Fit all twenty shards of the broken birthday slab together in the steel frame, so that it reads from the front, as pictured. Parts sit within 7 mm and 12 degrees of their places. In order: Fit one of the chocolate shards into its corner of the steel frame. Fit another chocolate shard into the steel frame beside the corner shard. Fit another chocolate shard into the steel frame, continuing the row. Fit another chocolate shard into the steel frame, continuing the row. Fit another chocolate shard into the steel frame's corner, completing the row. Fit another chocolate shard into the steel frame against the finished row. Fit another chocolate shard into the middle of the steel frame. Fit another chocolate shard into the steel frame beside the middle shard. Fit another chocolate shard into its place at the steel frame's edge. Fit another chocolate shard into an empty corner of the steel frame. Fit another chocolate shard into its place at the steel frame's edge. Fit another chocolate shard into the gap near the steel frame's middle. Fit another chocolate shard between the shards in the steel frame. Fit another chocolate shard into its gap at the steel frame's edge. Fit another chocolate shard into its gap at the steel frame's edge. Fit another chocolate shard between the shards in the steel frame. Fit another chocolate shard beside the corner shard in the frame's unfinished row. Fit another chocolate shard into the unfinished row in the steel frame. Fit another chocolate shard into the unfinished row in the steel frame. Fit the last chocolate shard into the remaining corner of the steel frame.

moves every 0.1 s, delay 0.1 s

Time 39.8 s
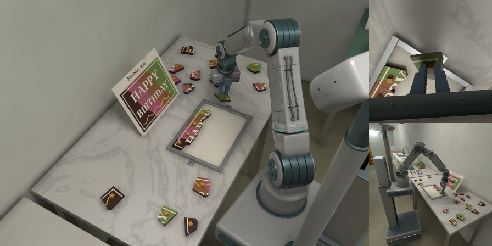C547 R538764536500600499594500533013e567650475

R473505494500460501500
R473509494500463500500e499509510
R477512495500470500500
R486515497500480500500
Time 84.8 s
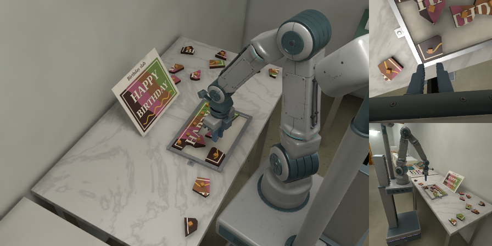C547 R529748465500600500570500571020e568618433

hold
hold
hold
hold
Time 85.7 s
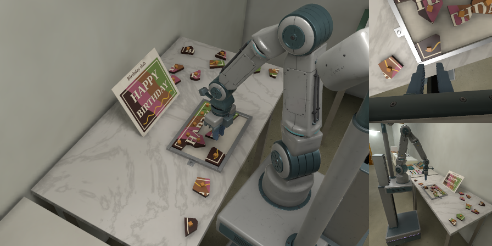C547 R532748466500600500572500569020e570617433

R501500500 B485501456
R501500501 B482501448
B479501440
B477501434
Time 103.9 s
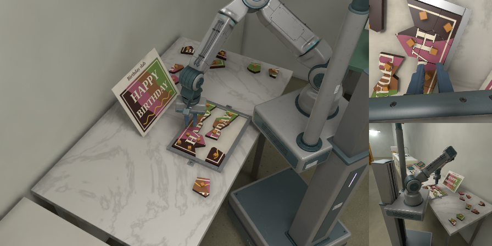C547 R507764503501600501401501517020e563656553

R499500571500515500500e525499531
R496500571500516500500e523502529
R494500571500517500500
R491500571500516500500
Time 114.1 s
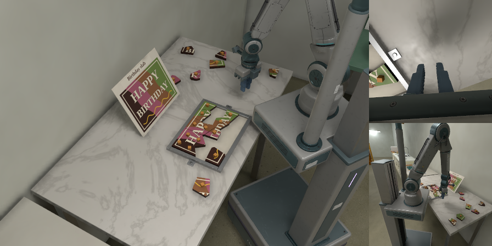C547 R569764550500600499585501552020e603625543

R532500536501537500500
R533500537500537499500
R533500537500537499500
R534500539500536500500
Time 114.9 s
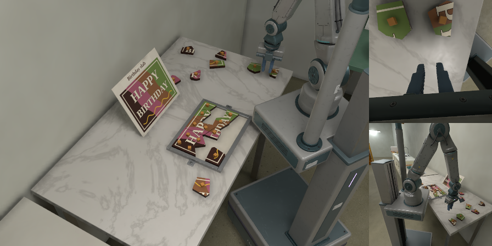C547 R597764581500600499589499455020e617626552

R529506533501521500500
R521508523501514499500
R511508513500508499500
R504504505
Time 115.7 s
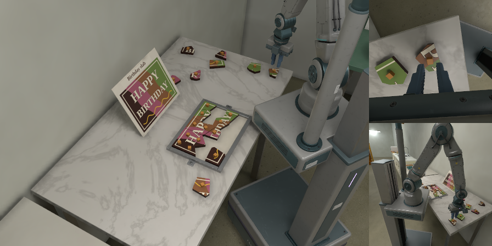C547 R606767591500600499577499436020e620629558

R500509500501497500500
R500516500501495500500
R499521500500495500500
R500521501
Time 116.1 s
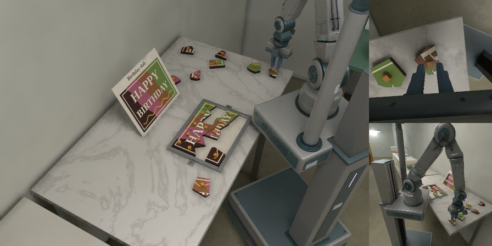C547 R606773591500600500580499440020e618632563

R500514500
R500505500
hold
hold
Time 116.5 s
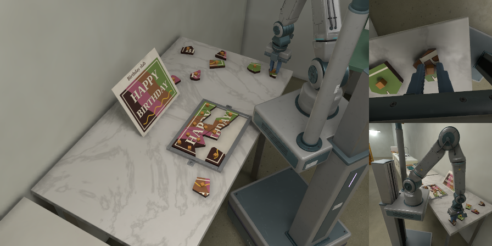C547 R606776591501600499580499440020e617634566

hold
R500500500500500500492
hold
hold
hold
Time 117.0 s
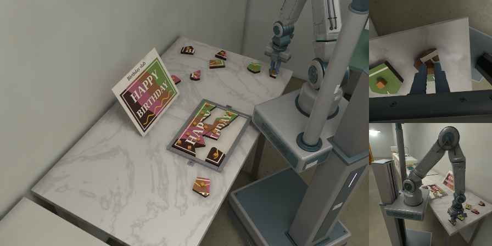C547 R606776591501600499580499440013e617634566

hold
R500499500
R500494500500499500500
R500486500e510491489
R494478494500494500500
R485472485500486500500
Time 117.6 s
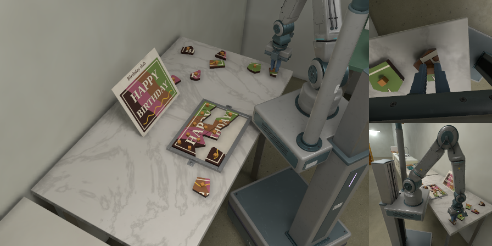C547 R606773591501600499581499441013e620631561

R473474474500476500500
R464482466500469500500
R461492462500465500500
R461498462500464500500
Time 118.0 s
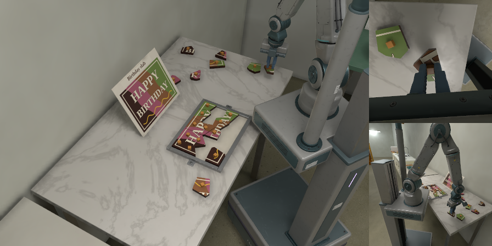C547 R594764580501600500596499473013e616625551

R463500464500463500500
R464500466500462500500
R465500467500461500500
R466500467499461500500
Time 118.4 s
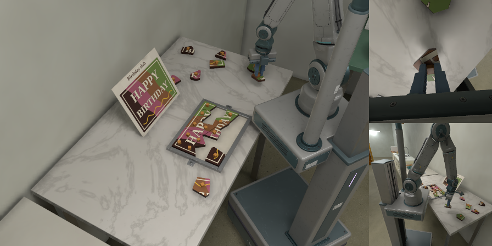C547 R579764566501600501597499525013e609625547

R467500467499461500500e486503500
R467500468500461500500e485504501
R467500467500461500500
R467500466500461500500
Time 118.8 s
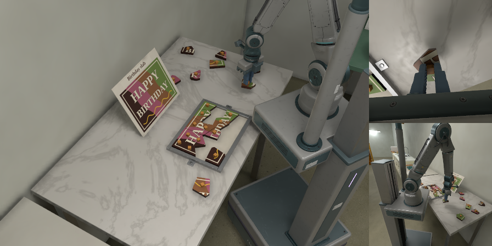C547 R566764553501600501569499573013e602626547

R467500466499461500500
R467500465499461500500
R466500465499462500500
R465500463500462500500
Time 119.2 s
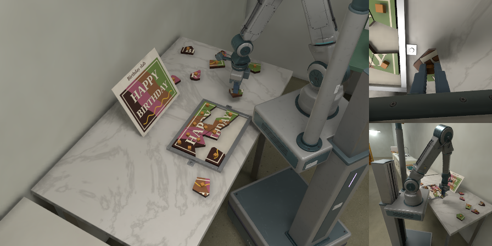C547 R552764540501600500520500598013e594630547

R463500462500463501500
R462501460500464501500e471518505
R462504460499467500500e468522505
R464508462499471500500e465524501
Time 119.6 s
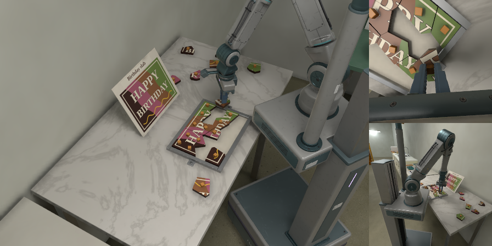C547 R537764524500600500468500595013e582637549

R471513470500478500500e468522498
R483516481500486501500
R492514492500493501500
R498507498
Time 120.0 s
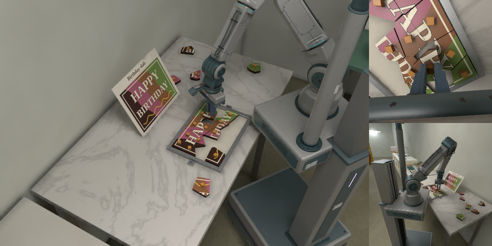C547 R527770514501600500443501582013e572644548

R500502500
hold
hold
R500502500
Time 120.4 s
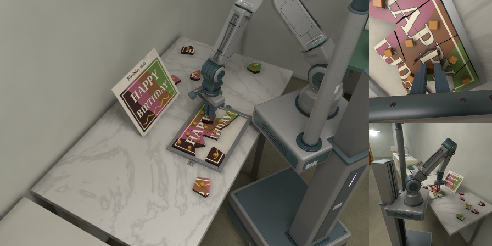C547 R527771514500600500443500582013e571645548

R500505500500501500500
R500508500
R500509501
R500509500
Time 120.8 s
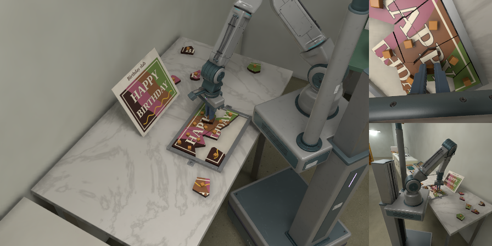C547 R527773514500600500443500582013e569646548

R500507500
hold
R500501500
hold
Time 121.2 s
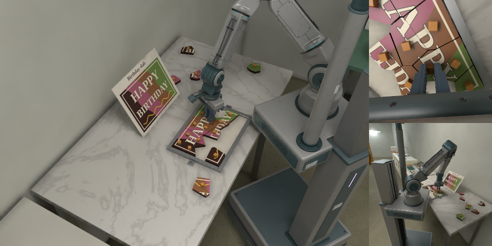C547 R526776514500600500443500582013e568647548

hold
R500500500500500499507
hold
R500500500500500500500
hold
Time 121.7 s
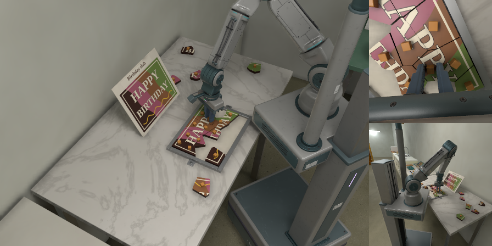C547 R526776514501600500443501582020e568647548

R501495500
R501486501
R506478509500502501500
R514474521500505501500
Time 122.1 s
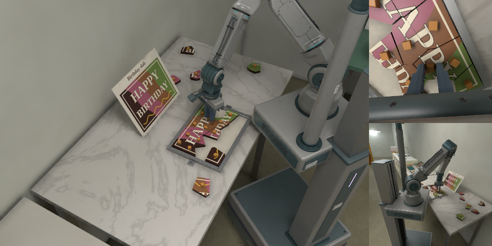C547 R527772514500600500443500582020e572644548

R524477536500508500500
R531485547499510499500
R536494554499512499500e542486520
R537498556500513500500e540489519
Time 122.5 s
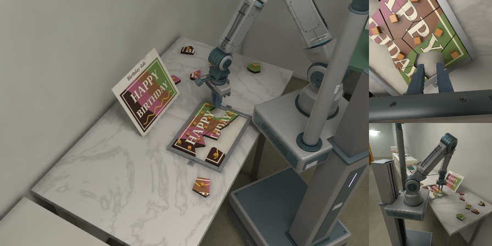C547 R539764532500600499456501590020e588636554

R538500556500514500500
R537500555500515500500
R537500556500516499500
R537500557500516499500
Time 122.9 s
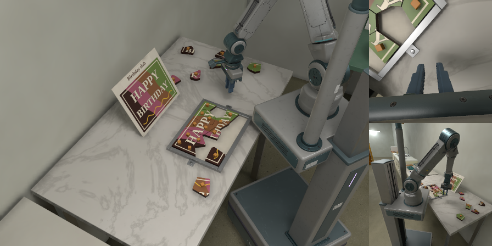C547 R552764551500600499473501596020e604633560

R537500558500516499500
R537500558501516500500
R536500557501515500500e534504513
R536500557501513500500
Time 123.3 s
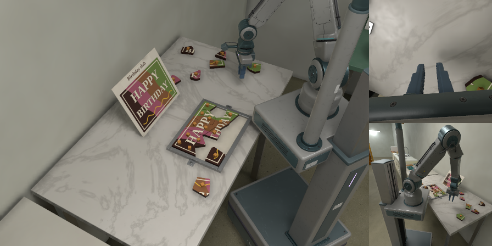C547 R567764574500600499495501600020e618633565

R535502556500512499500
R533503551500510499500
R526506540500507499500
R518508527501504500500
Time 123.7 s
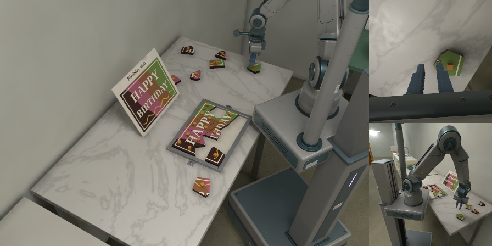C547 R581765595500600499510501599020e629638570

R509508515501502500500
R503504506
hold
hold
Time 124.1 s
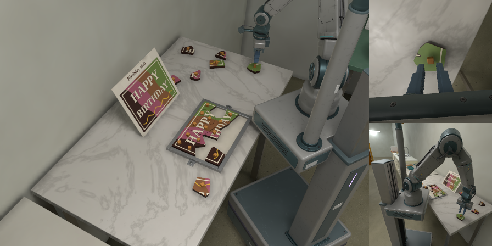C547 R585768601500600499513501599020e630639572

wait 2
R500500500
R500505500
R500513500
R499520500
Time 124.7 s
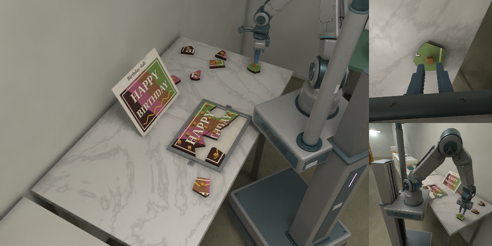C547 R585769601500600499513501599020e629640574

R499522500500501500500
R500518500
hold
R500502500
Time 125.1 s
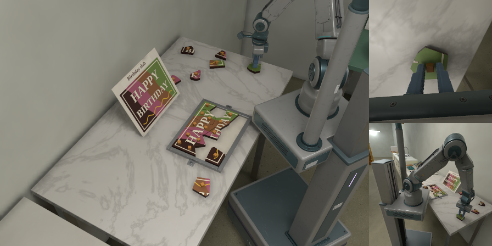C547 R585777601500600499514501599020e626644577

hold
hold
hold
hold
R500500500500500500492
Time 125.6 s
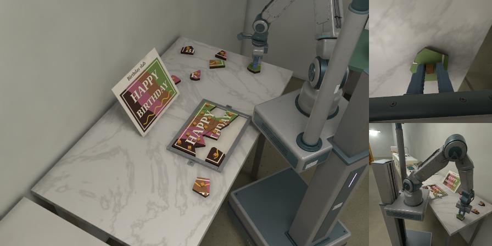C547 R584777601500600499514501599020e626644577

hold
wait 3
R500499500
R500494500
R500486500
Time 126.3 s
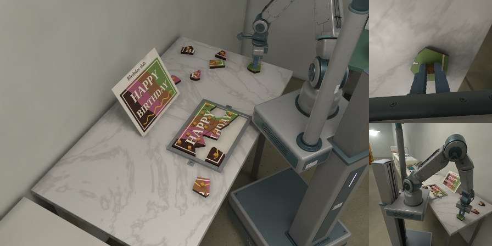C547 R584776601500600499514501599013e626644577

R496478493500501500500
R488471481500502500500e501481480
R477473466500503500500e491479475
R469482453500503500500e478481475
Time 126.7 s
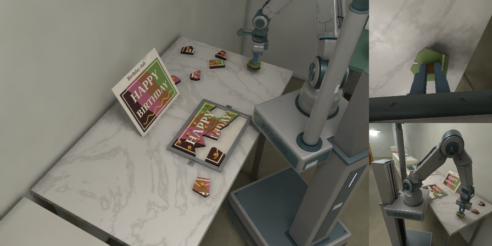C547 R580766594500600500516500599013e626637569

R465492445500504500500e468485477
R463497443500505500500e464489479
R464499442500506500500e463493480
R464500442500506500500e463495479
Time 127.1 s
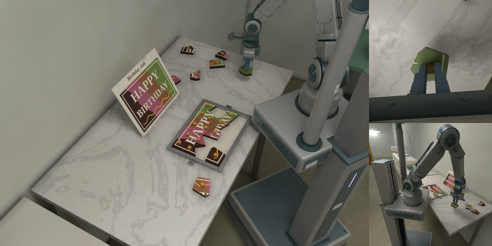C547 R565764572501600500523500597013e612631560

R464500442500505500500e464497478
R465500440499505500500
R465500440499505500500
R464501440499506500500
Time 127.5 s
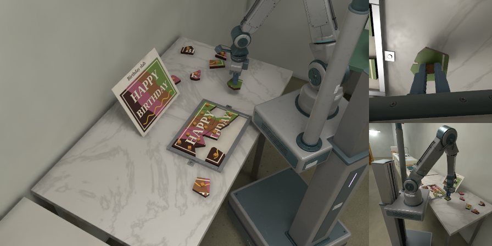C547 R553764551501600500529499596013e597631551

R466504443500505500500
R470509448500504501500
R477513460
R486516477499501500500
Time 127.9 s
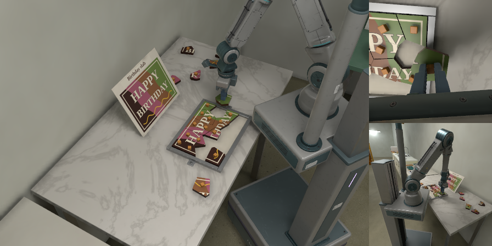C547 R539766529501600501535499593013e582634542

R494514490499501500500
R498508498
hold
hold
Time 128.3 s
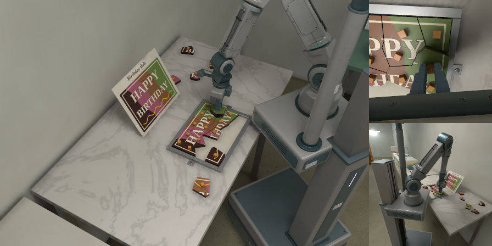C547 R536771525501600500536500593013e577636541

R501502500
R501505500
R501508500
R500510500
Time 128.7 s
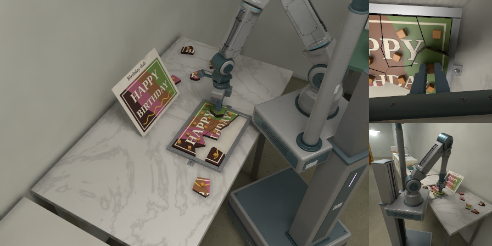C547 R537772525501600500536500593013e576637541

R500509500
R500507500
hold
hold
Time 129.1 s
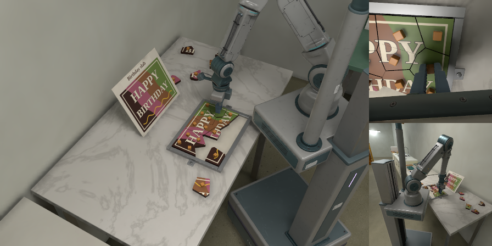C547 R537776525501600500536500593013e574639541

hold
R500500500500501500507
hold
R500500500500500500500
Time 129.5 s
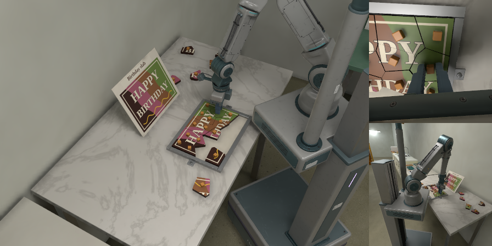C547 R537776525501600500537500593020e574639541

hold
R500495500
R500487501
R499477508500501500500e520490509
R495470521500503500500e527488515
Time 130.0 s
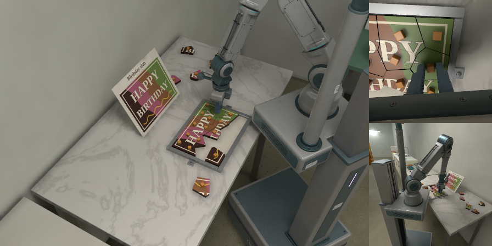C547 R536772526501600500537500593020e578636542

R490471537500505500500e527492520
R485480551500507500500e520500525
R482490560500508500500
R481497564500509500500
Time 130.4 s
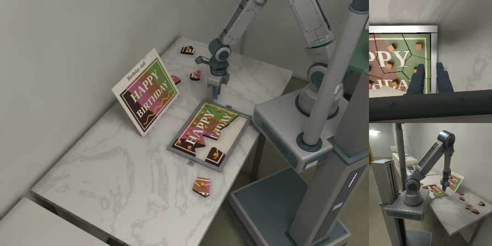C547 R531762545501600500545500589020e586636552

R481500565500510500500
R482501564500511500500
R481501565500511500500
R481500564501511501500
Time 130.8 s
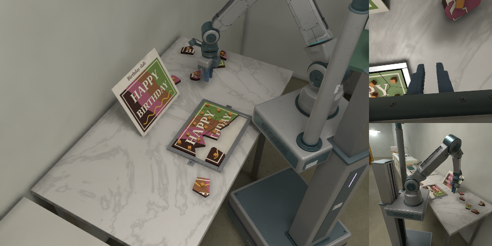C547 R525762568501600499556500583020e587643563

R481500564501512501500e497525525
R481500563501512500500e495528525
R481500564500511500500
R481500564500511500500
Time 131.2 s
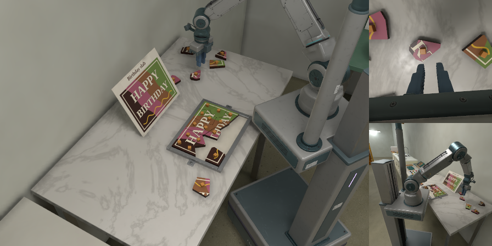C547 R516762597501600499570500572020e585655573

R481500563501510501500
R481500563501510501500
R482501560501508500500
R483502556500507500500
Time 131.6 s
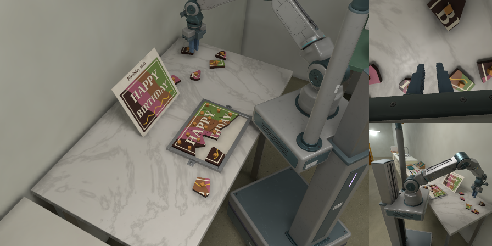C547 R509763622501600499579500561020e578671580

R486503545501505500500
R490505532501503501500
R494504518501502501500
hold
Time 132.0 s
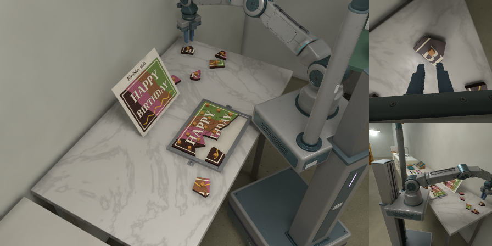C547 R505764636501600499582500558020e571689582

R499500502501500500500
hold
hold
hold
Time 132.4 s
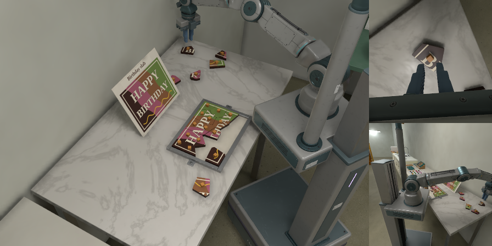C547 R505765637501600500582500557020e571689582

R500505500500491500500
R500510500500481500500
R500515500500473500500
R500514500500469500500
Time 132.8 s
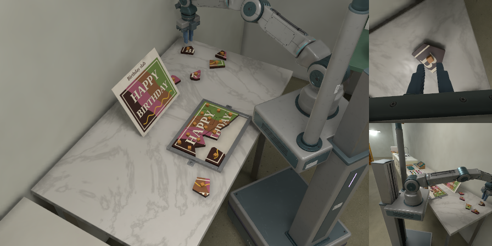C547 R504767637501600500571500570020e571691582

R500515500500469500500
R500516500500472500500
R500517500500483500500
R500514500500493500500
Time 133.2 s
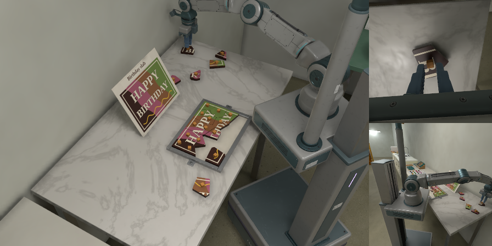C547 R504774637501600500537500593020e571695583

R500509500
R500504500
hold
hold
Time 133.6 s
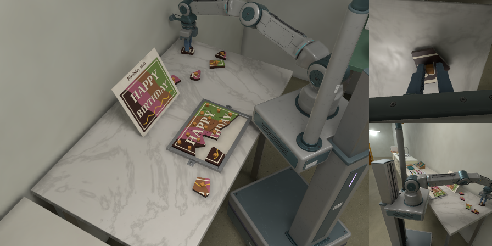C547 R504777637501600500535500594020e570697583

hold
R500500500500500500492
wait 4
R500499500
R500497500
